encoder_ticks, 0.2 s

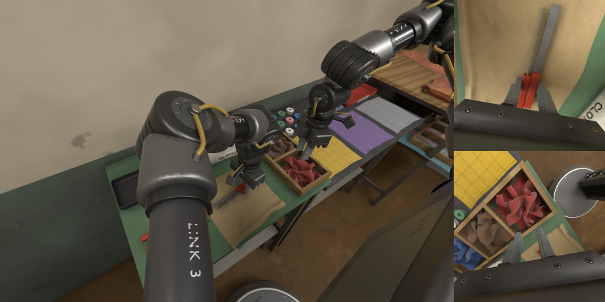R joints 122 45 -125 136 -66 7 116, 389 -302 142, 0 0 -100, -87 50 0, 29. L joints 97 -22 -118 76 -62 13 101, 449 -121 21, 0 0 -100, 100 2 0, 30. Torso joints 755. Base. Camera 198 175 615, 52 -43 -74, -60 -80 5
3435,2557,622,3598,1293,2132,3366,29,3148,1798,706,2910,1347,2195,3196,30,755,0,0,2048

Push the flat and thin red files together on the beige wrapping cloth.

3434,2557,622,3598,1293,2130,3366,29,3121,1803,731,2895,1315,2170,3174,16,756,0,0,2048
